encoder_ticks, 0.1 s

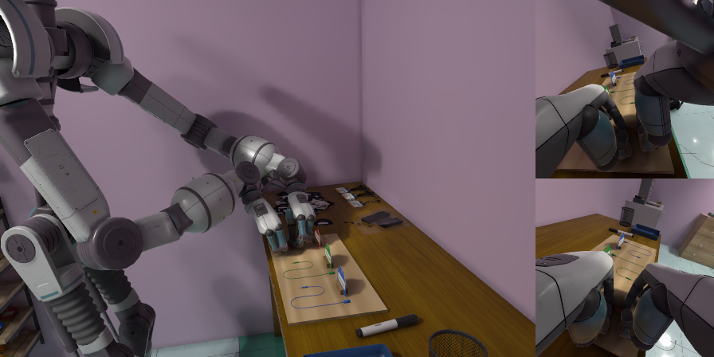R joints 28 3 -54 89 -21 -108 129, 567 64 7, 29 10 -95, 22 -97 -4, 0, tips 24 47 133, 28 67 136, 9 54 88. L joints 44 38 -60 82 95 -46 -42, 606 76 9, -18 -28 -94, -48 86 -16, 0, tips 24 -49 133, 28 -65 136, 9 -55 84. Torso joints 563. Base. Camera 622 -949 535, -8 96 -28, 99 6 -8
2368,2077,1435,3060,1813,814,3511,0,24,47,133,28,67,136,9,54,88,2548,2482,1364,2983,3133,1528,1575,0,24,-49,133,28,-65,136,9,-55,84,563,0,0,2048

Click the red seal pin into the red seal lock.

2369,2076,1435,3058,1813,815,3512,0,24,51,132,28,64,134,9,54,88,2549,2482,1364,2983,3133,1528,1575,0,25,-55,130,30,-57,131,9,-55,82,563,0,0,2048
